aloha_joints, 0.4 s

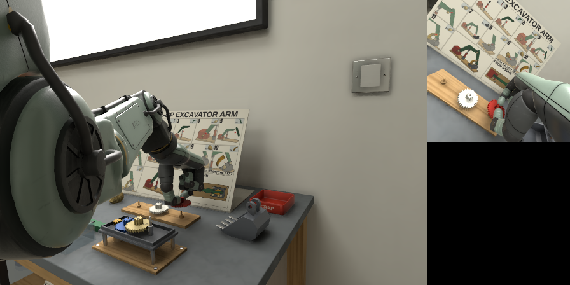R joints -42 8 92 -23 -67 36, 537 327 46, 6 0 -100, 99 15 6, 1, tips 23 40 128, 25 68 130, 8 54 76, -13 51 67. Torso joints 730. Base. Camera 117 -130 280, 76 64 -14, 64 -77 -3
[-0.730, 0.139, 1.606, -0.407, -1.166, 0.629, 0.01, 0.023, 0.040, 0.128, 0.025, 0.068, 0.130, 0.008, 0.054, 0.076, -0.013, 0.051, 0.067, 0.730, 0.000, 0.000, 0.000]

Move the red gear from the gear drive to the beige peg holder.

[-0.730, 0.131, 1.581, -0.416, -1.127, 0.648, 0.00, 0.023, 0.046, 0.126, 0.026, 0.061, 0.127, 0.008, 0.054, 0.076, -0.013, 0.051, 0.067, 0.730, 0.000, 0.000, 0.000]
